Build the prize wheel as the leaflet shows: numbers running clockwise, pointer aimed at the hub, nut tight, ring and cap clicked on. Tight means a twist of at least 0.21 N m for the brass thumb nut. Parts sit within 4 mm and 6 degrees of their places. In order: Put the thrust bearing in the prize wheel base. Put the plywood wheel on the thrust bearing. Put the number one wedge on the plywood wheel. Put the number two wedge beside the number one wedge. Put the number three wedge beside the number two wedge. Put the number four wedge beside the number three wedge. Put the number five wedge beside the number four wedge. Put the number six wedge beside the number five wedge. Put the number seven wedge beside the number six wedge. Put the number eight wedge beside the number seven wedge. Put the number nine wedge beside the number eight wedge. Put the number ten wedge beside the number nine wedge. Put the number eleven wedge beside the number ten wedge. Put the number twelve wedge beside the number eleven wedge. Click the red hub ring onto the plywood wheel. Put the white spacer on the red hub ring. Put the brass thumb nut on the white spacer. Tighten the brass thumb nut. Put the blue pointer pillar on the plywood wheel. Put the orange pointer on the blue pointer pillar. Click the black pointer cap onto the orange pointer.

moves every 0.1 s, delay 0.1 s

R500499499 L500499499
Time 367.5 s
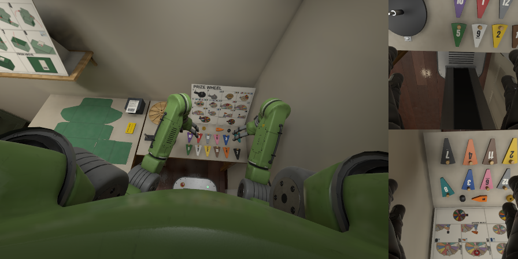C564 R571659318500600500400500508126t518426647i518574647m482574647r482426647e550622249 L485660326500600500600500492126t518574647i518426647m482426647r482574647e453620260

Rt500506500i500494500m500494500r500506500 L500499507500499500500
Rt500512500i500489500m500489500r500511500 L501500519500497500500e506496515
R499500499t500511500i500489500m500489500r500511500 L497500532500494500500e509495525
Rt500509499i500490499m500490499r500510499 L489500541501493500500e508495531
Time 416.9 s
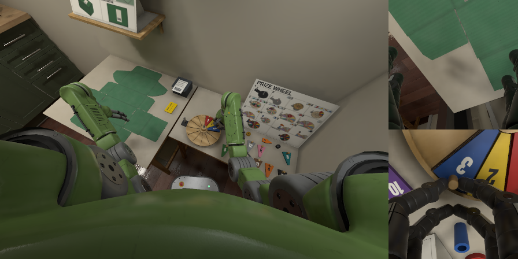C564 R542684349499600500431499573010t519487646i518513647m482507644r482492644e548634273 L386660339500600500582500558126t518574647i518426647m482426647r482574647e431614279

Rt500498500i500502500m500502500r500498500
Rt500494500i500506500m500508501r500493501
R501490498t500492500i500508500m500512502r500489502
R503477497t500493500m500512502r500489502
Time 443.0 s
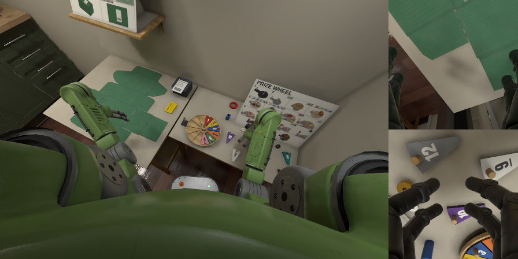C564 R580678319498600501422500438029t519477646i518522647m482522647r482478646e551632249 L385660339500600500582500558126t518574647i518426647m482426647r482574647e431614279

R550502475500511499500
R549502473500511499500
R547502470499510499500
R545502467499510499500
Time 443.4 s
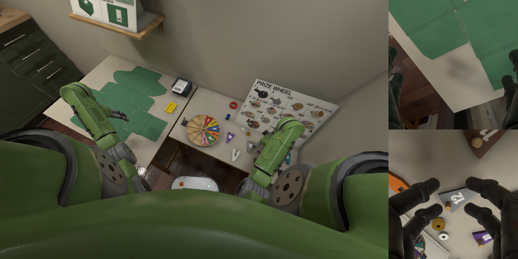C564 R600679308499600501413500451029t519477646i518522647m482522647r482478646e552632249 L385660339500600500582500558126t518574647i518426647m482426647r482574647e431614279

R543502464499511499500
R542502462499511499500
R539503461499510499500
R537504460499510499500
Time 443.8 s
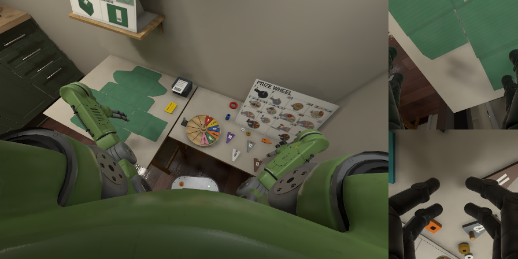C564 R617680293499600501407499464029t519477646i518522647m482522647r482478646e555632250 L385660339500600500582500558126t518574647i518426647m482426647r482574647e431614279

R530507465499509499500
R522509474499507499500
R513508484
hold
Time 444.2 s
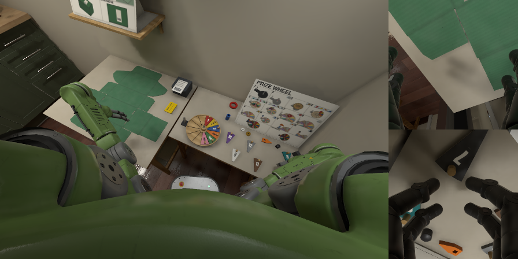C564 R626683282499600500404499473029t519477646i518522647m482522647r482478646e557632250 L385660339500600500582500558126t518574647i518426647m482426647r482574647e431614279

R501501498
hold
Ri500499500m500499500
R500504499t500504500i500494500m500495500r500505500
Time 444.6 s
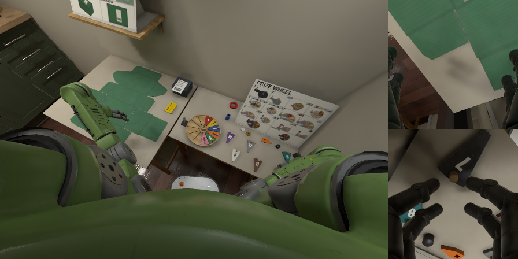C564 R626683282500600500404500473029t519477646i518522647m482522647r482478646e558632250 L385660339500600500582500558126t518574647i518426647m482426647r482574647e431614279

R499513500
R499517500t500504501i500494500m500495500r500505500
R500515500t500504501i500494500m500495500r500505500
R500510499t500505500i500494500m500495500r500505500
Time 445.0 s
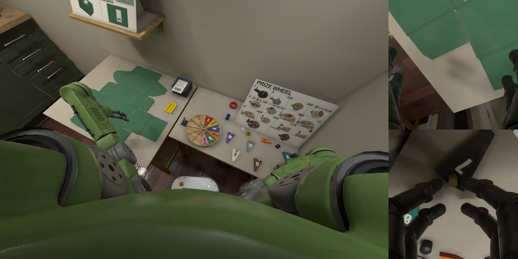C564 R626688282500600500404500473019t519481647i518516647m482517647r482483647e557634250 L385660339500600500582500558126t518574647i518426647m482426647r482574647e431614279

Rt500506500i500494500m500495500r500505500
Rt500506500m500495500r500505500
Rt500501499i500497498m500498499r500502499
Rt500505497i500491496m500493497r500507497
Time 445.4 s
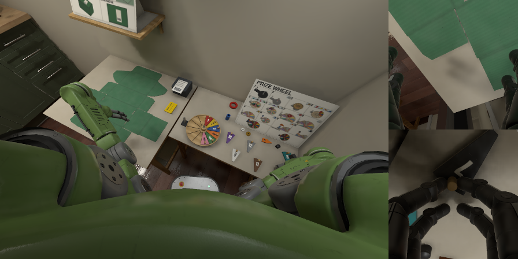C564 R626690282500600500404500473009t519487647i518512647m482511646r482489646e557634249 L385660339500600500582500558126t518574647i518426647m482426647r482574647e431614279

Rt500509495i500485492m500488494r500512494
Rt500511495i500484493m500487494r500513494
Rt500511495i500483493
Ri500484493
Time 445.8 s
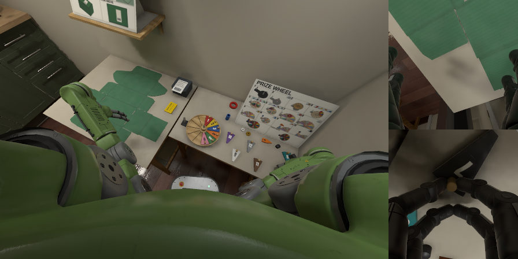C564 R626690282500600500404500473007t519487646i518510646m482506644r482494644e557634249 L385660339500600500582500558126t518574647i518426647m482426647r482574647e431614279

hold
hold
R497494503500498500500
R493486509500493500500
R484483519501484499500
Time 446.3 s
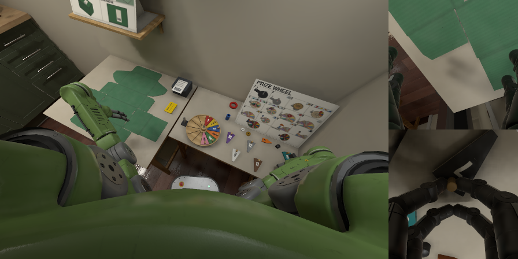C564 R625689283500600500404500471007t519487646i518510646m482506644r482494644e556634249 L385660339500600500582500558126t518574647i518426647m482426647r482574647e431614279

R474486531501475500500
R466490537501469500500
R463492539501466500500
R461493537501465500500
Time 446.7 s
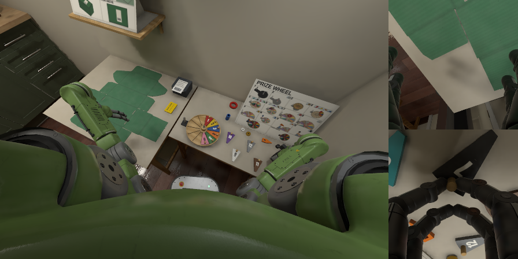C564 R612683298501600501425501434007t519487646i518510646m482506644r482494644e553632249 L385660339500600500582500558126t518574647i518426647m482426647r482574647e431614279

R460493535502466501500
R457493532502466501500
R456493530502466501500
R454493528502466501500
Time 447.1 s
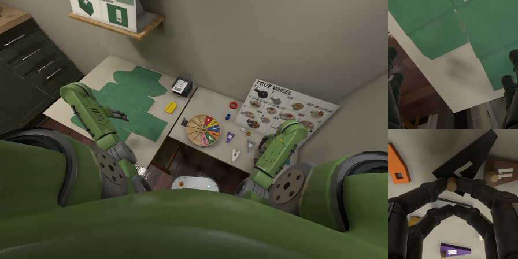C564 R595680312500600502465502406007t519487646i518510646m482506644r482494644e551631249 L385660339500600500582500558126t518574647i518426647m482426647r482574647e431614279

R452493525501466502500
R451493522501465502500
R450493519501465502500
R449493515502466502500
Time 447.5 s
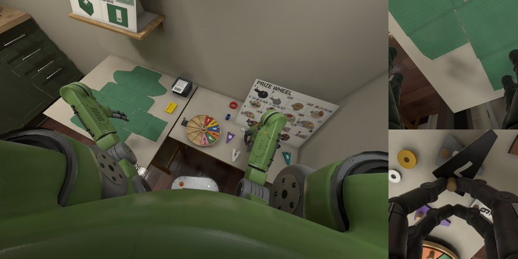C564 R575677322498600502514503401007t519487646i518510646m482506644r482494644e550629249 L386660339500600500582500558126t518574647i518426647m482426647r482574647e431614279

R447493511501466502500
R447493507501466502500
R446493504501466502500
R446493501501466502500
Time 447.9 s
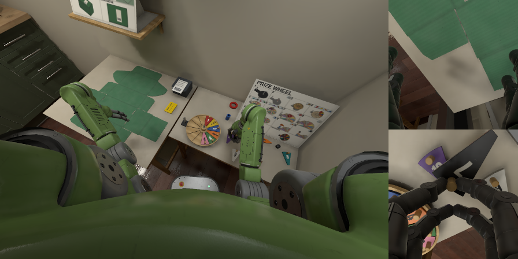C564 R553674326496600502558504419007t519487646i518510646m482506644r482494644e550628249 L386660339500600500582500558126t518574647i518426647m482426647r482574647e431614279

R446493498500466502500
R446493494500466502500
R447493491500466503500
R447494488500466503500
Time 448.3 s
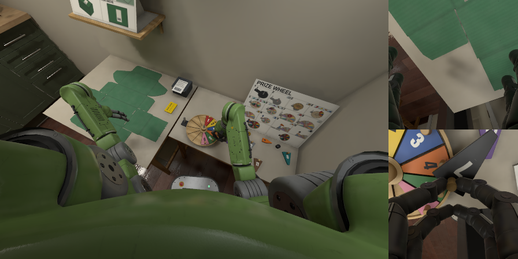C564 R530671324494600499589505456007t519487646i518510646m482506644r482494644e548626251 L386660339500600500582500558126t518574647i518426647m482426647r482574647e431614279

R447495486499466502500
R449500484499466502500
R452507483499466502500
R464516486499472502500
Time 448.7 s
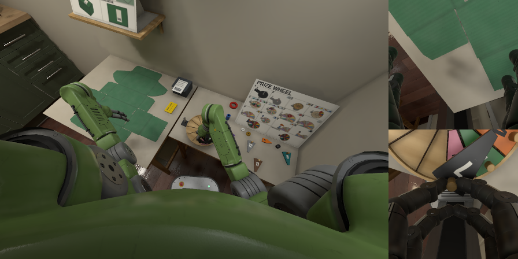C564 R509672318494600495600506503007t519487646i518510646m482506644r482494644e546624253 L386660339500600500582500558126t518574647i518426647m482426647r482574647e431614279

R480521492500480502500
R493518496500489502500
R499509498
hold
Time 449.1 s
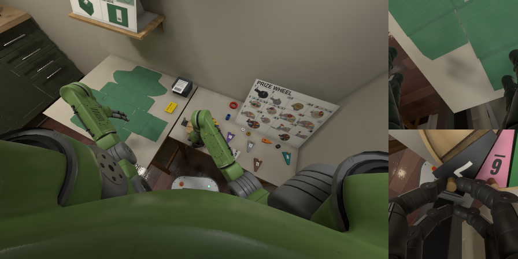C564 R504678316494600493597507522007t519487646i518510646m482506644r482494644e545626254 L386660339500600500582500558126t518574647i518426647m482426647r482574647e432614279

hold
R501500499500499500500
R503502501500497500500
R505503502501495500500
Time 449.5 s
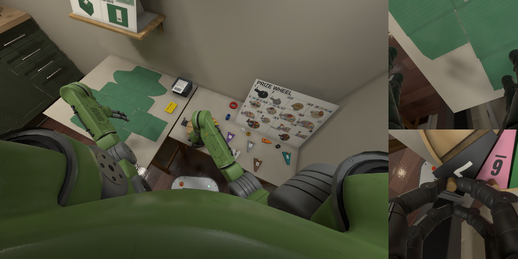C564 R504679316494600493597508523007t519487646i518510646m482505644r482494644e545626254 L386660339500600500582500558126t518574647i518426647m482426647r482574647e431614279

R505505503
R503505503
R503504504
R504502505501500500500
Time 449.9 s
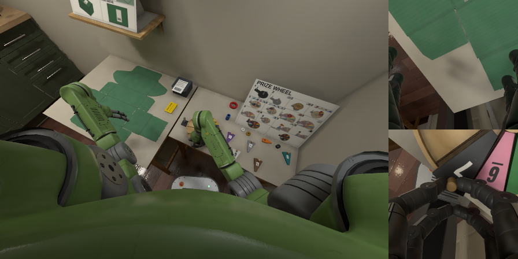C564 R505681318494600493596507526007t519487646i518510646m482505644r482494644e545627254 L386660339500600500582500558126t518574647i518426647m482426647r482574647e431614279

R503502504503500499500
R501503501505500498500
R500505497506500497500
R500505497506500497500
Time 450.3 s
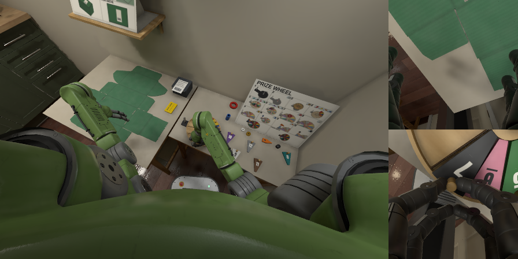C564 R506683319497600499596503527007t519487646i518510646m482505644r482494644e546628253 L386660339500600500582500558126t518574647i518426647m482426647r482574647e431614279

R500503498
hold
hold
hold
Rt500506498i500492497m500495498r500505498
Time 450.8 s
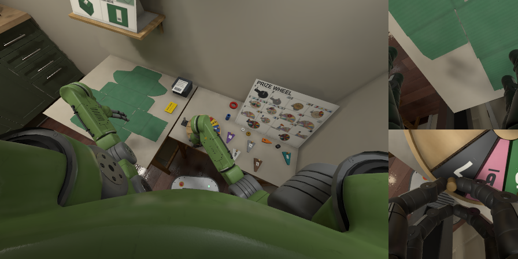C564 R506683319498600502596501527007t519487646i518510646m482505644r482494644e546628251 L386660339500600500582500558126t518574647i518426647m482426647r482574647e431614279

R501500499t500501500i500499500m500499500r500501500
Rt500499500i500501500m500501500r500499500
Rt500498500i500501500m500502500r500498500
Rt500498499i500502499m500502499r500498499
